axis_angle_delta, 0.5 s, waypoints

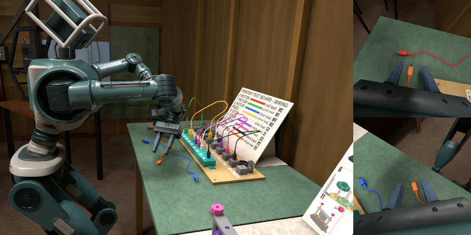R 381 -100 56, -45 -55 -71, -77 64 -1, 44. L 454 306 52, 0 71 -71, 100 -1 -1, 44. Base. Camera 169 -1109 467, 25 93 -25, 97 -25 3

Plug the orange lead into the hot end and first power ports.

right position: -0.1 0.1 -0.6; rotation: -0.21 0.36 0.91 2.4
left position: 0.0 0.0 -0.5; rotation: 0.05 -0.05 -1.00 0.5; gripper: 2.2
